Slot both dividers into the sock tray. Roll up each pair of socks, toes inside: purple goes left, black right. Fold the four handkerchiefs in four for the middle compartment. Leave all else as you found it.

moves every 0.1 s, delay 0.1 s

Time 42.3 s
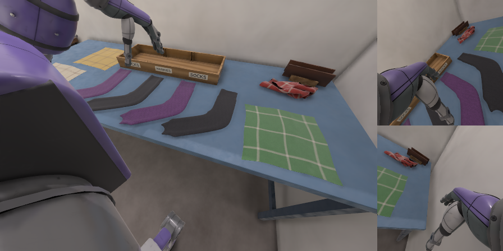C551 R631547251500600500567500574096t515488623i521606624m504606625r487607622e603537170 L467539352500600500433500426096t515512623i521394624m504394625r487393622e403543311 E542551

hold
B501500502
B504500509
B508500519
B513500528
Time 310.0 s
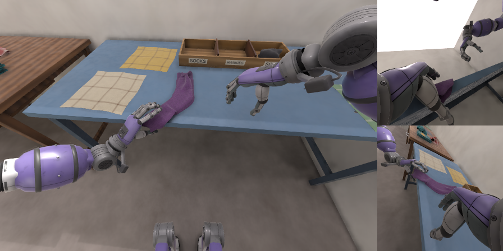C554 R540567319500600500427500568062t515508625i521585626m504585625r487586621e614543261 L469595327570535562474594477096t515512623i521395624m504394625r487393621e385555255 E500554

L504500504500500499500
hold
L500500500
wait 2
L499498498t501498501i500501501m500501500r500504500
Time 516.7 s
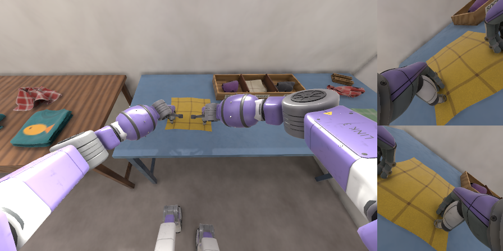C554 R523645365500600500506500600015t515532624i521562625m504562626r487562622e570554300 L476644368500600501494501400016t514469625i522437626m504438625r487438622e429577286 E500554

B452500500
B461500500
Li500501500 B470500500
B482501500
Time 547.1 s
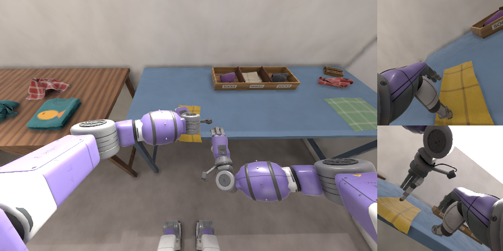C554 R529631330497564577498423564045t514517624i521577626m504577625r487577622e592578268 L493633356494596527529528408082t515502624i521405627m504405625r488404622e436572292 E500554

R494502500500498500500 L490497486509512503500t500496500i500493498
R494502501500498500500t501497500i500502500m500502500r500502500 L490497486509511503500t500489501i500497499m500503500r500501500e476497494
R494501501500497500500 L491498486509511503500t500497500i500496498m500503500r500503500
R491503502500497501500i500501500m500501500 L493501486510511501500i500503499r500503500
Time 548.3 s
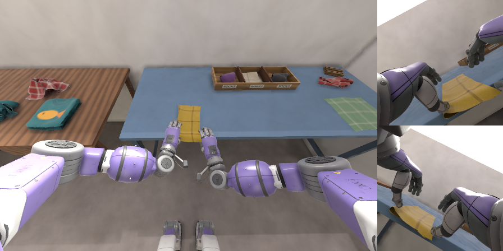C554 R514637332478560577494421560049t515515624i521579626m504579626r487580622e585582270 L487637338519571567495569428057t515487624i521415626m504417625r488417622e416577278 E500554

R488508503501495503500t499500500 L498510486512509496500t500498500i500504500m500504500r500504500
R490510502503496502500t500499500 L498513488512507496500i500505500
R492514501506497502500t500498500i500501500m500501500r500502500 L500515491513505497500t500497500i500502500r499500500
R496519501511498501500 L500519495514503499500t500501500i500501500m500499500r500499500
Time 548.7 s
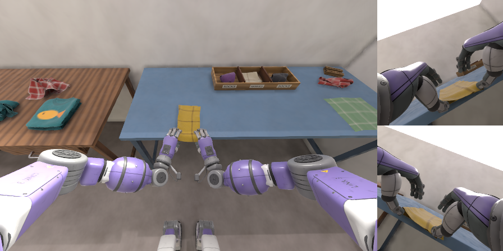C554 R509642333470555578493417556049t515514624i521579626m504579626r487579622e579585271 L487642333530556577492582443050t515485624i521420626m504420625r488420622e419583274 E500554

R499522501514500500500i500502500m500502500 L500523499515501500500
R500521505514500500500 L500521506514500500500
R500517511513500500500t500501500i500499500m500499500r500498500 L500517511513500500500t500499500i500502500m500502500r500502500
R500510512509500499500t500506500i500496500m500497500 L500510512509499500500t500494500i500503500m500501500
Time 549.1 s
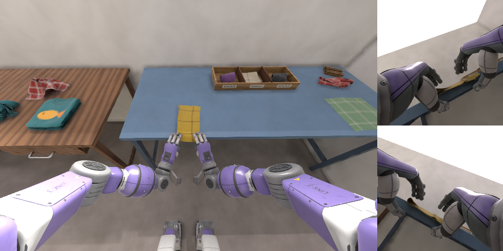C554 R509649336469537588493407537052t515514624i521580626m504581626r487581622e562593268 L487650336532538587491592462051t515486624i521420626m504420625r488420622e434592269 E500554

R501505510505501499500t500502500i500498500 L500505510505499500500t500498500i500502500m500502500
R502502506t500502500i500498500r500497500 L498502506502499501500t500498500i500502500r500503500
R500502502t500508499i500495499m500497499r500495500 L499502502t500493499i500505499m500503500r500505500
R500501501500500500500t500504500i500496500m500496500 Lt500497500i500505500m500504500
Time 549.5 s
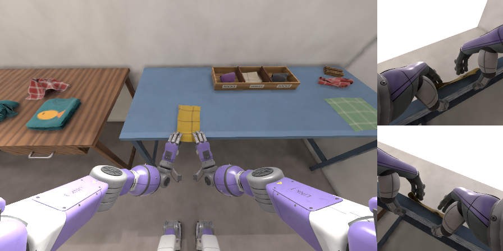C554 R509651339470533589492406533046t515517624i521577626m504578625r487578622e555595267 L487651338531534589491594467046t515483624i521423626m504422625r488423622e441594268 E500554

R500501500t500505499i500496499 L500501500500500500500t500501500i500501500m499500500
Rt500499500i500499500 Lt500494500i500504500m500502500r500504500
Rm500499500 Lt500500501i500501500r500501500
Rt500499501i500500501m500498500r500498500 Lt500497500i500503500r500504500
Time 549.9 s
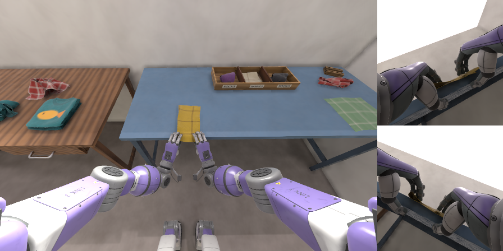C554 R509651339470533589492406532037t515521624i521573625m504574625r487574622e554595266 L488651338531534589491594467036t515477624i521428625m504425625r488428622e441594268 E500554

Rt500503500i500498500 Lt500492498i500506499m500504499r500505500
Rt500501500i500499500 Lt500501500i500499500m500502500r500499500
L500501500i500498500
Rt500499500
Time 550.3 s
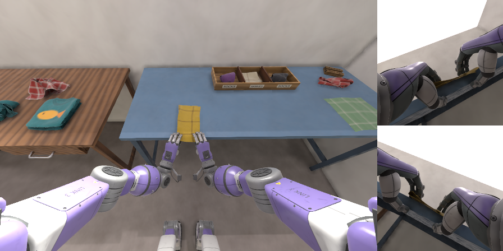C554 R509651339470533589492406533035t515522624i521572625m504572625r487573622e555595266 L487652338531534589491594467034t515477624i521428625m504427625r488428622e442595268 E500554

L500500500
hold
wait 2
R501500500497500500500t500501500i500499500m500499500r500498500 L500498500498500500500t500498500r500504500
R501498499495500500500t500506499i500496499m500498499r500496500 L500496500495500500500t500493499i500503500m500501500r500505500
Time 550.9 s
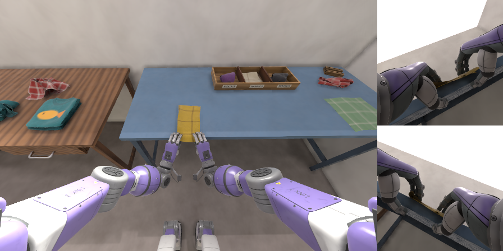C554 R509651339470534589492406533035t515522624i521572625m504572625r487572622e556595267 L487651338531535588491594466036t515479625i521428625m504427625r488427622e440594268 E500554

R500497499494500500500t500503500i500496500m500496500 L500496501494500500500t500497500i500502500r500502500
R500496499494500500500t500504500i500498500m500498500r500495500 L500496500494500500500t500496500i500504500m500504500r500503500
R500495498494500500500t500505500i500497500m500498500r500496500 L500495499495501500500i500504500m500504500
R500495498495500500500t500507499i500496499m500497499r500496500 L500494498495501500500t500496500i500504500m500504500r500504500
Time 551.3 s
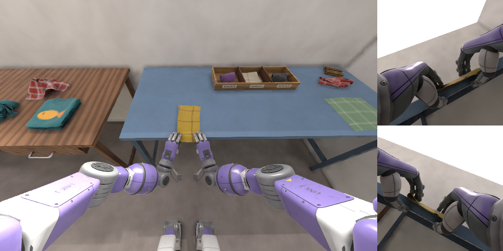C554 R509650338470542586492409542027t515526624i521568625m504569625r487567622e565592269 L487650338531542585491591458028t515474624i521431625m504430625r488432622e432591271 E500554

R500496498497499500500t500508498i500495499m500496499r500497500 L500495498496500500500i500504500m500504500e490493506
R500496498t500501501i500497501m500496501 L500496498i500501500m499500500r500504500
R500497498499500500500t500499501m500497501 L500497498t500492498i500504499m500502500r500504500
R500497498t500499502i500497501m500496501r500497500 L500497498t500496500i500504500m500504500r500504500
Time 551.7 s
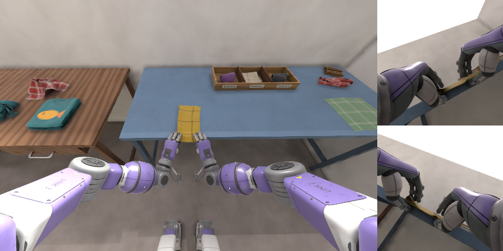C554 R509648337470545584492411545017t515532624i521564625m504565625r487564622e568591269 L487648337531546583491588454022t515471624i521435625m504433625r488436622e429589272 E500554

R500497498t500501500i500498500m500499500r500495500 L500497498
R500498498t500507498i500495498m500497499r500494500 L500497498t500499501i500503501m500504500r500503500
R500498498t500504500i500497500m500496500r500498500 Lt500498500i500503500m500504500
R500498499t500504499i500497499m500498499r500497500 L500499499499500499500t500496500i500505500m500504500r500503500
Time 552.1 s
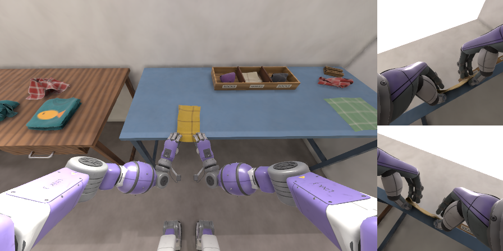C554 R509647336470546584492411546010t515535623i521559625m504562625r487558622e570590269 L487647336531546583491589454013t515466624i521439626m504438625r488440622e428588273 E500554

R500498499499500500500t500498501i500500501m500499500r500499500 L500498498m500505500
R500498499t500502501i500496500m500495500r500496500 L500498499499500500500t500495499i500503499m500501500r500505500
R500498499499500500500m500496501r500494500 L500499499t501487496i500507498m500503499r500505500
R500499499t500504500i500495500m500495500r500494500 L500499499t502481493i499511496m500505498r500505500
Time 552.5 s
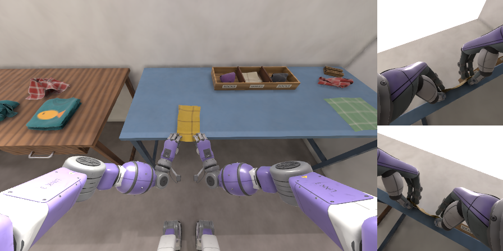C554 R509646336470547583492412547006t515536625i521557625m504557625r487555622e571589270 L487646336531547583492588453003t515461624i521444625m504442625r488444622e426587273 E500554

Rt500506500i500495500m500494500r500494500
Ri500495500m500494500r500495499 Lt502484493
Rt500506500i500494499m500494500 Li500511496m500504498
Rt500507499i500493498m500494499 Lr500501500
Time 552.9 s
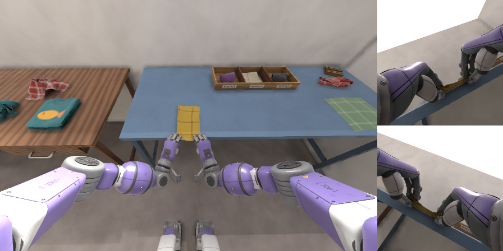C554 R509646336470547583492412547000t515539625i521553626m504552626r487549622e571589270 L487646336531547582492588453000t515458623i520445625m504444625r488448622e426587273 E500554

Ri500496498m500497498
Rt501514495i499491497m501495497
Rt502522492i498487495m501492496
Rt502524490i498484494m501491496
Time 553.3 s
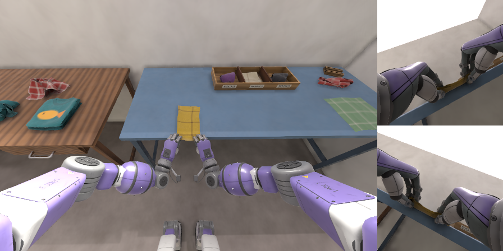C554 R509646336470547583492412547000t515540626i521553626m503551626r487548622e571589270 L487646336531547582492588453000t516458623i521445625m504445624r488449622e426587273 E500554

hold
hold
R500493501498500500500t503525490e508493506 L500492501498500500500
R500485502495500500500e516487509 L500484503495500500500
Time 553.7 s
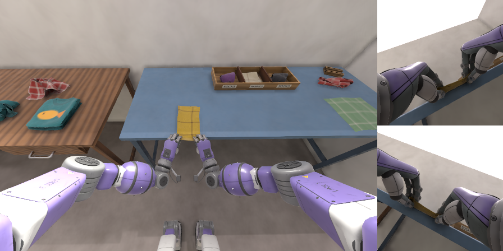C554 R509645336470548582492413548000t514540626i520552626m503550626r487547621e573588271 L488645335531548582492587452000t516458623i521445625m504445624r488449622e425586273 E500554

R500477505493500500500 L499477505493500500500
R501472506493500500500 L500472506493500500500
R501468506492499500500 L500469507492501501500
R500469506492499500500 L500469507492501501500e478476510
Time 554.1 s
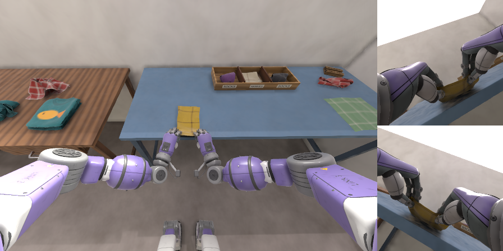C554 R509634338470557576492419558000t514540626i520552626m503550626r487547621e583581274 L488634338531557576491581443000t516458623i521445625m504446624r488449622e415578276 E500554

R500469508492500500500 L500469508492500501500e481475510
R500469509492500499500 L500469508491500501500e483476508
R500468509491499498500e515475510 L500469509491501501500e484475507
R500469509491499498500e513475511 L500470509491501502500e486476508
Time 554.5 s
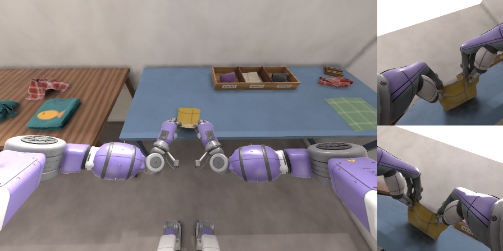C554 R509621341471567568490427568000t514540626i520552626m503550626r487547621e590571277 L488621341531567568489573432000t516458623i521445625m504446624r488449622e407568280 E500554

R500469509492499498500e511476510 L500469510492500502500e488475508
R500470509492500498500e510477509 L500470509492500502500e490475508
R500469510491500498500e508476510 L500469509492501502500e491474508
R500471509491499498500e507476510 L500470509491501502500e492474508
